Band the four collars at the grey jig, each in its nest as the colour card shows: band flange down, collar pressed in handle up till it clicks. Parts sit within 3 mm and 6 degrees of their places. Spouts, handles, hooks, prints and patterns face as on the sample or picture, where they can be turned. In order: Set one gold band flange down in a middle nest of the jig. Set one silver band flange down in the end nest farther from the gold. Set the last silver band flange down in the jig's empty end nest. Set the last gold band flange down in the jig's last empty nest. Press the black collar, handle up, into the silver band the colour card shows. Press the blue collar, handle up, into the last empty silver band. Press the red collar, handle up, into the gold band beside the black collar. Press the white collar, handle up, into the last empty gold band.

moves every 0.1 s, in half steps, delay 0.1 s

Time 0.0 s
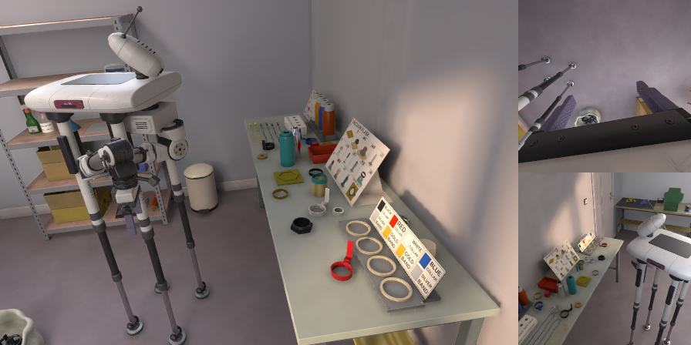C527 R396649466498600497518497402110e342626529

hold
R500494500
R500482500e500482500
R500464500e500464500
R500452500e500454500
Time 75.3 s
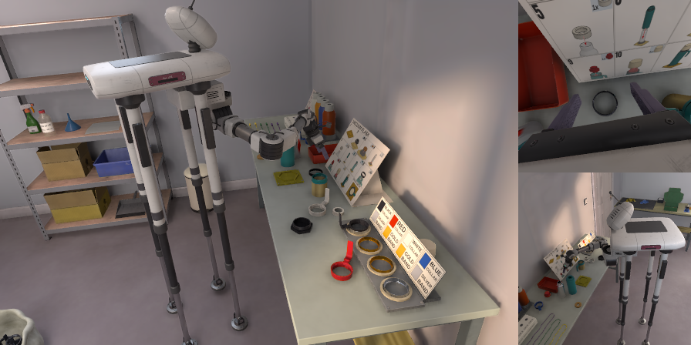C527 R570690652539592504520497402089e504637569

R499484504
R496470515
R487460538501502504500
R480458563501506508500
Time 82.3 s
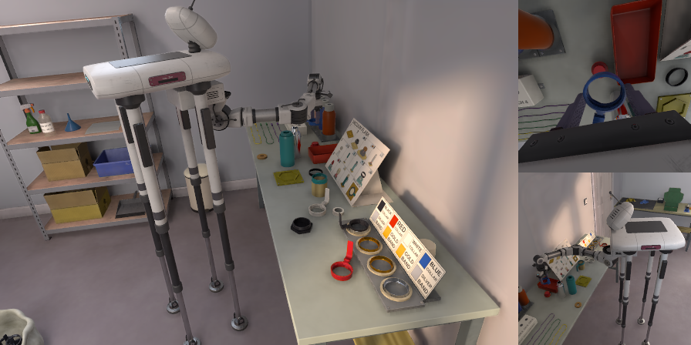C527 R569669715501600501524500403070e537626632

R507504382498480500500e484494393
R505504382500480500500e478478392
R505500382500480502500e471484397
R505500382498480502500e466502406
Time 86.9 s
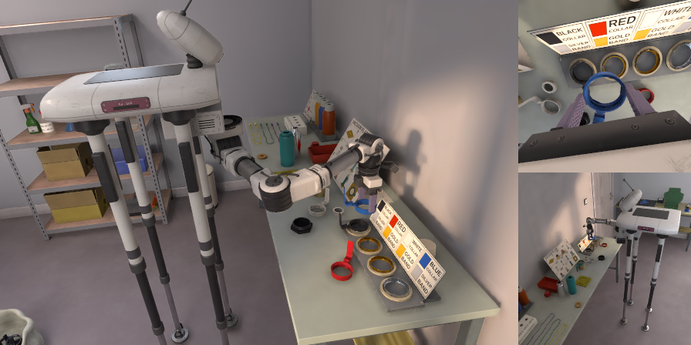C527 R584675507500600499519499402070e505629466

R509522440500492500500
R510530422500486500500
R514536403500482500500e474508489
R514540391500480500500e483504492
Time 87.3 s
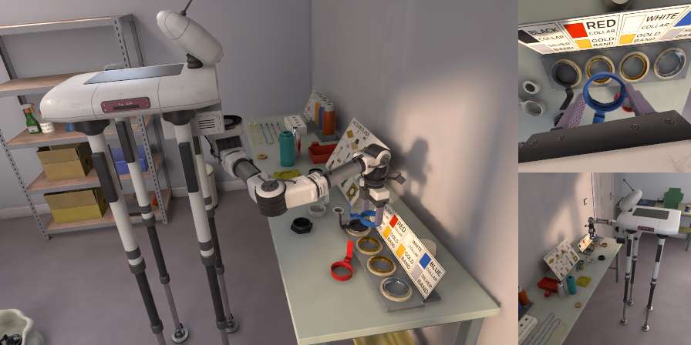C527 R587681491500600500528500404070e501632464

R516544387500478500500e487510496
R516546389500478498500e494516499
R516548391500478498500e500514502
R517550393498478500500e515512508
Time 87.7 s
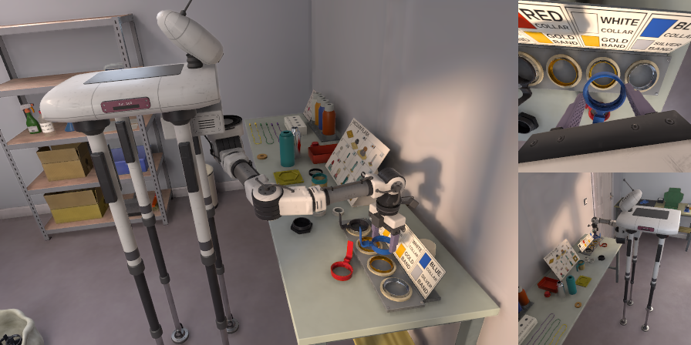C527 R590691466500600501544501410070e499634464

R514548403498482500500e522516511
R512548420500488498500e522516511
R509542444500492498500e517512510
R506530467
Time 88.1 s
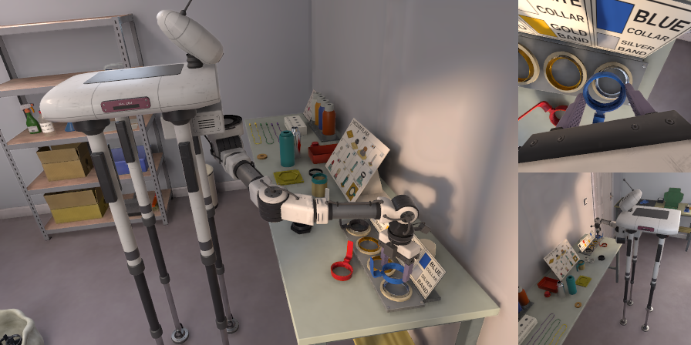C527 R592701448500600501553501415070e504637466

R504516487
R502506498
hold
hold
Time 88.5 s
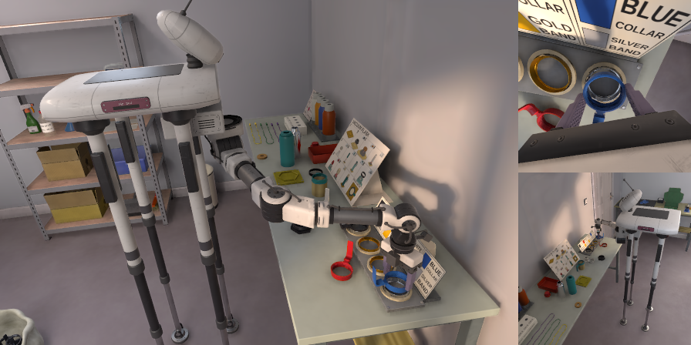C527 R593704447500600500553500415070e505638467

hold
hold
R500498502
R501498504
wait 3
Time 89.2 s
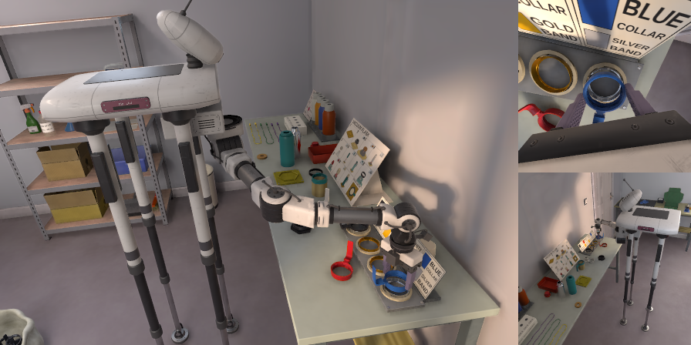C527 R593703447500600500553500415070e504638467

R500502500
R502504500
R504506499
R502510500
R500512500
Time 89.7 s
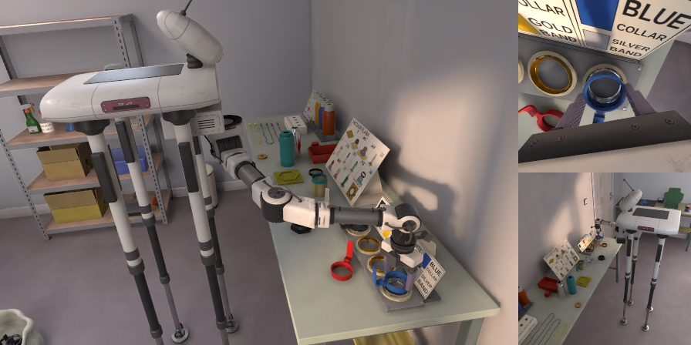C527 R593705447500600500553500415070e505639467

R500512500
R500510500
R500510500
R500510500
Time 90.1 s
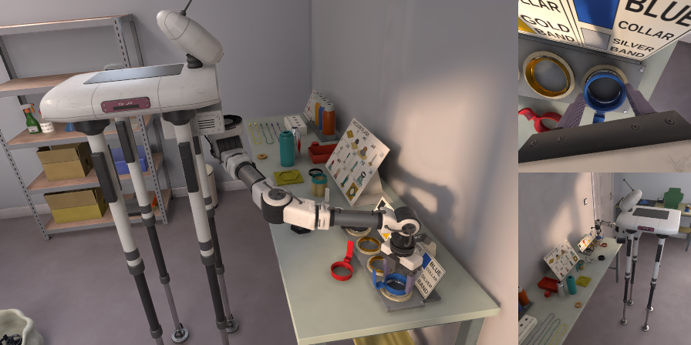C527 R593707447500600500553500415070e505640467

R500512500
R500512500
R500512500
R500512500
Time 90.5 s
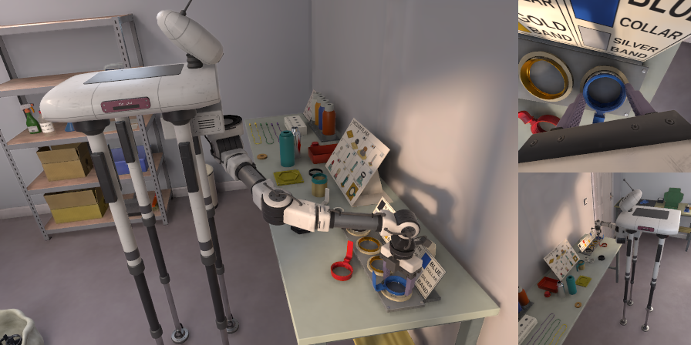C527 R593709447500600500553500415070e506641468

R500514500
R500520500
R500524500
R500530500
